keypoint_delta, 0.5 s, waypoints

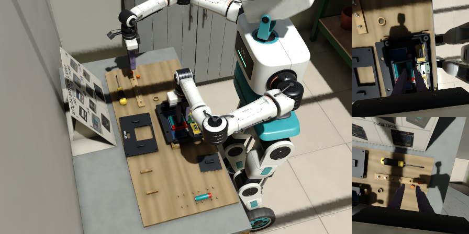R -200 1327 1448, -1 100 0, -28 0 96, 37. L 35 1395 1171, 0 100 1, 96 0 29, 23. Base. Camera 2312, 0 76 65, 100 0 0

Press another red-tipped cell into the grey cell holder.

R501500500497499499498500500 L500483499501500501501500501 B500500500
